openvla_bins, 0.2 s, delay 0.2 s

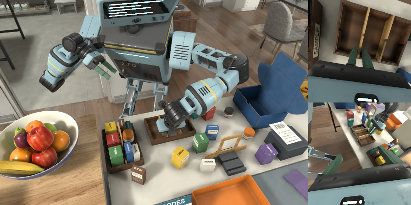R -198 -133 955, 75 63 19, -5 35 -94, 110. L 56 135 946, -12 47 88, 96 -18 23, 17. Base. Camera 786, 1 -73 -68

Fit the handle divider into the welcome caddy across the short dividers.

128 128 128 128 128 128 255 138 114 109 107 130 125 39 128 128 128
